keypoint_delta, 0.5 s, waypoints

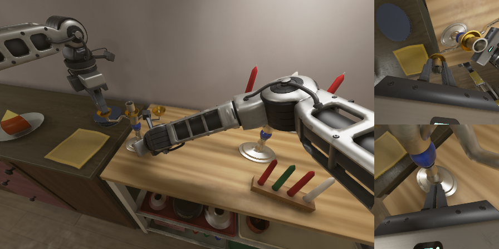R -159 449 377, -45 74 51, 75 0 66, 5. L -275 290 400, 0 100 0, 73 0 -69, 24. Base. Head -5 43. Camera 481, 0 68 74, 100 0 0

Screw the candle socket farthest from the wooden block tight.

R500505501497502495504502501 L500500501460500498543500504
